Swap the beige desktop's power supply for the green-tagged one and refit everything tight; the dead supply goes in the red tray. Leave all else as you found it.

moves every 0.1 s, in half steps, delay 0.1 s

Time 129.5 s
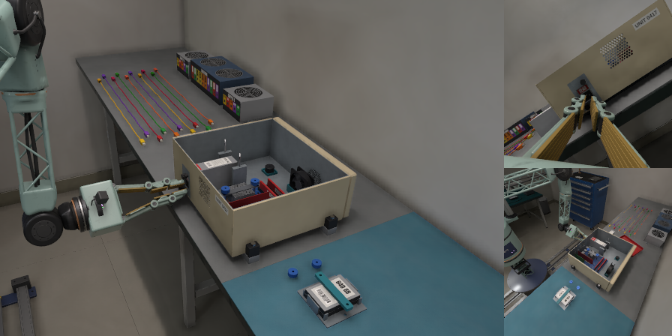C532 R456667492587500549539561431013e381550467

R496498505429498460500
R496500505429498460500
R496502505431498461490
R496502505431500461500
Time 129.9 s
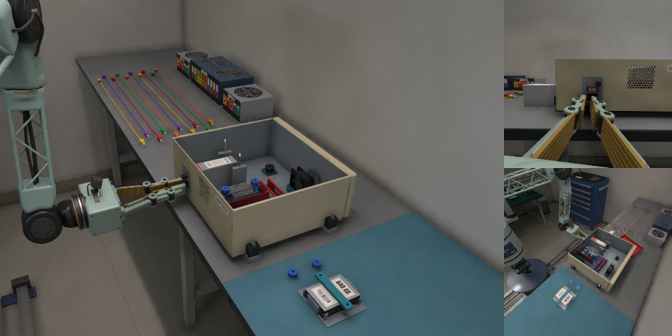C532 R455667493587500549549505413013e380549466

R496504505431498461500
R496504505431498461500
R496506505431498461500
R497506503439500468510
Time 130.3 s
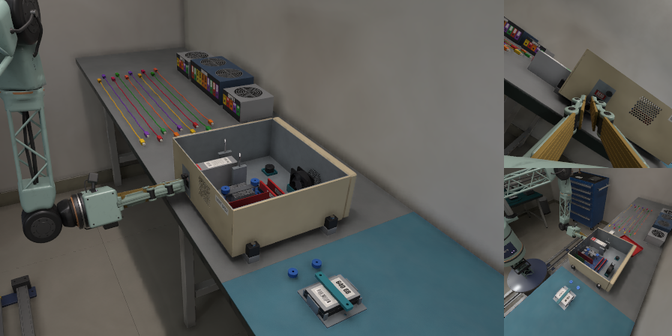C532 R454667494587500549542449425013e379550466

R498502499487500495506
R501498496540498525500
R502496494565498538500
R504496495571500540500
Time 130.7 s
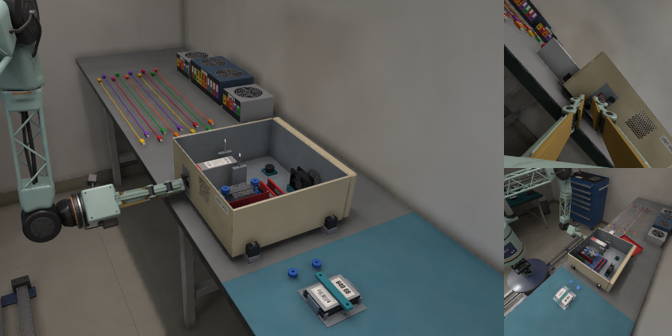C532 R454668495587501549539439431019e379550466

R504498495571500540500
R505498493569500539500
R505498493569502539500
R504500495568502541500
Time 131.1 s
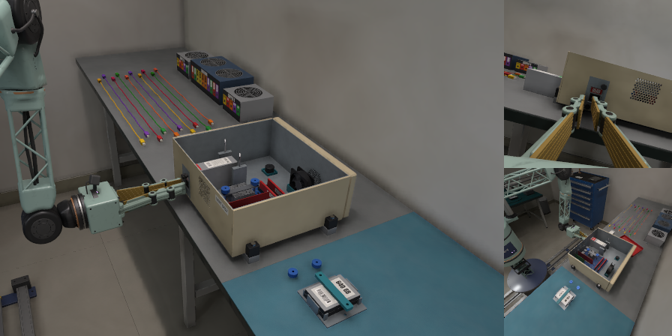C532 R455667493587500550550494413019e380550466

R504502495569500539500
R503504492567500538500
R502506494569500539500
R502504494560502534490
